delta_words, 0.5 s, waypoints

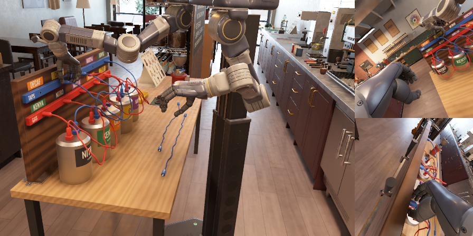R -477 366 1293, -6 99 -13, 31 14 94, 28, tips 15 26 124, 21 68 125, 4 68 125, -12 68 122, -28 70 109. L -4 335 902, -46 88 14, 88 47 -9, 26, tips 15 -26 124, 21 -67 125, 4 -67 125, -12 -68 122, -28 -69 109. Base. Camera 734, 2 37 93, 100 -4 0

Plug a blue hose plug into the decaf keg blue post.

R right 54 up 66 near 6 tipnear 3 ccw 12 tipleft 9 close 1t500500500i500500500m500499500r500500500l500500500 L right 1 near 1 open 1t500500500i500499500m500500500r500500500l500500500 B500500500
